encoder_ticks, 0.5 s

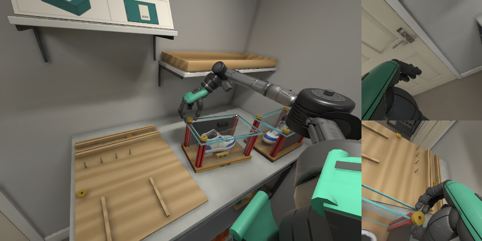R joints 115 77 -107 68 129 -79 -72, 497 -481 176, 0 0 -100, 50 87 0, 28, tips 15 25 125, 23 68 126, 6 68 125, -10 41 65, -21 40 59. L joints 90 67 -39 116 79 -105 40, 445 285 371, 0 1 -100, -100 0 0, 96, tips 15 12 123, 21 -106 124, 4 -106 125, -13 -107 122, -28 -104 102. Torso joints 242. Base. Head -42 26. Camera 126 -61 497, 61 -60 -52, -66 -75 8
3358,2922,828,2827,3511,1149,1230,28,15,25,125,23,68,126,6,68,125,-10,41,65,-21,40,59,3071,2815,1604,3372,2951,855,2505,96,15,12,123,21,-106,124,4,-106,125,-13,-107,122,-28,-104,102,242,0,0,2048,1574,2342

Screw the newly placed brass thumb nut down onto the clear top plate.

3349,2908,832,2807,3520,1127,1192,28,15,26,125,23,68,126,6,68,125,-10,40,66,-21,39,60,3071,2815,1604,3371,2951,855,2505,96,15,12,123,21,-106,124,4,-106,125,-13,-107,122,-28,-104,102,242,0,0,2048,1574,2342
